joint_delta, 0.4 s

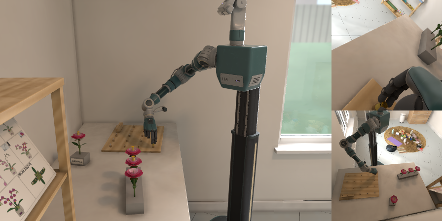R joints -43 57 14 96 102 -50 -84, 276 -393 52, 0 0 -100, 55 84 0, 6, tips 15 38 124, 24 58 126, 6 59 125, -10 42 57, -22 42 52. Torso joints 849. Base. Camera 1376 856 727, -67 -69 -28, -72 69 0

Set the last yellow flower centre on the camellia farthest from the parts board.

R487511506511507508507494t502510497i499494498m500495498r500502499l500500499 B500500500
